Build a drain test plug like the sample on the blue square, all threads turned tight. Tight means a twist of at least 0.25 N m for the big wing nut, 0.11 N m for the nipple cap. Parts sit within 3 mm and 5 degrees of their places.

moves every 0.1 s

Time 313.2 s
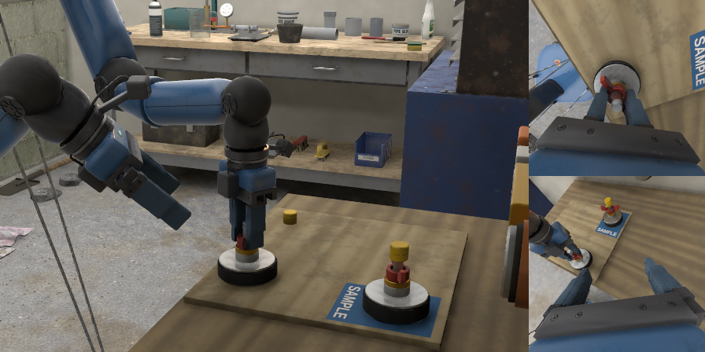C518 R471583464569569520524505403094e377579498 L492619515500600500555500417033e435565571

L499507501500508500500
hold
hold
L500503502501502501516
L499500502501502501519
L499499502500501500500
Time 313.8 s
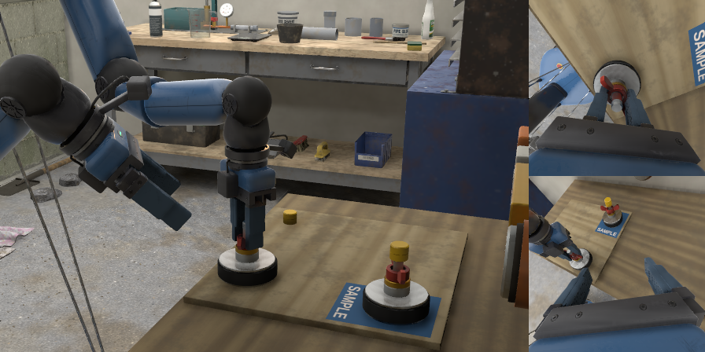C518 R471583464569569520524505403094e377579498 L492619515500600500553500415039e435565571

hold
L500499500
hold
hold
hold
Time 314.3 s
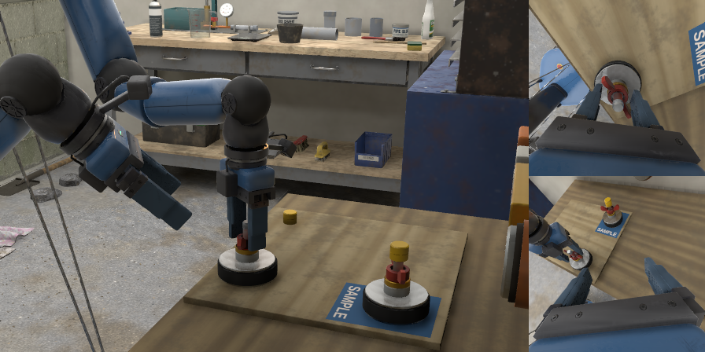C518 R471583464569569520524505403094e377579498 L492619516500600500552500415052e434565571

L500487500500486500491
L500474501500471500500
L501466503500461500500
L502467507500454500500
L505479517500451501500
